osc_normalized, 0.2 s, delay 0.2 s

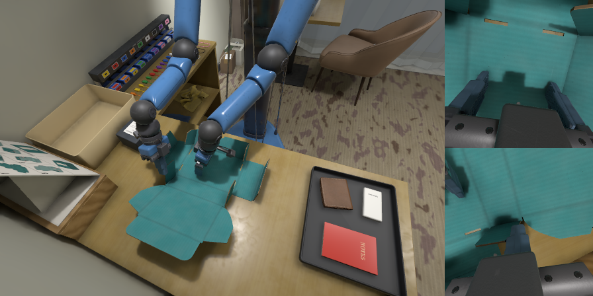R 676 -158 913, 36 18 -92, 93 -11 34, 0. L 560 -56 838, -1 -26 -97, -100 6 0, 93. Base. Camera 927 215 1543, -53 -26 -81, -34 94 -8

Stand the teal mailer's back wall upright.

[-0.126, 0.010, -0.015, -0.001, 0.032, 0.013, 1.00, 0.000, 0.000, 0.000, 0.000, 0.000, 0.000, -0.99, 0.000, 0.000, 0.000]
